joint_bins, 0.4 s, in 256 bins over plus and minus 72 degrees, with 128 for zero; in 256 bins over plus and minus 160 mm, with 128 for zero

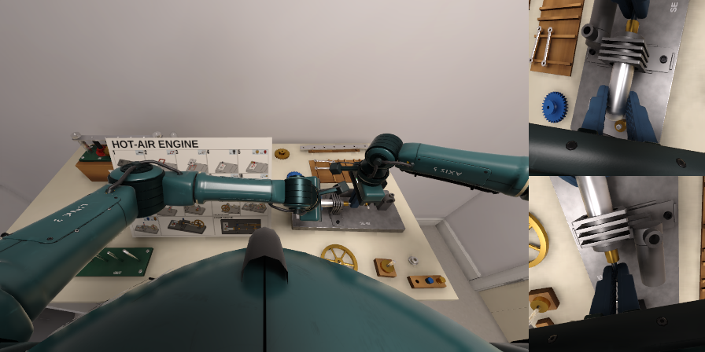R joints 71 55 -95 104 -107 75 143, 431 -266 84, 1 -4 -100, 100 -2 1, 4. L joints 62 3 -96 88 -145 55 1, 433 -161 77, 39 -45 -81, -89 2 -45, 22. Torso joints 490. Base. Head 0 50. Camera 107 0 594, 64 0 -77, 0 -100 0

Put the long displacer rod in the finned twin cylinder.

128 128 128 128 128 128 128 0 128 128 128 128 129 129 128 83 128 128 128 128 128 128
